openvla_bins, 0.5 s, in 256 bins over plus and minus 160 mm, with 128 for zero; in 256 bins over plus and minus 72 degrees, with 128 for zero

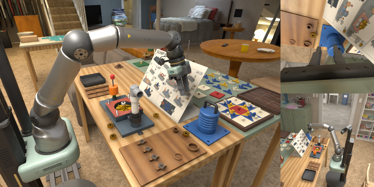R 196 -11 775, 30 91 27, 65 -40 65, 31. Base. Camera 542, -1 -88 -47

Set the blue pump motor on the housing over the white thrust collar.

203 143 108 134 160 129 72 128 128 128
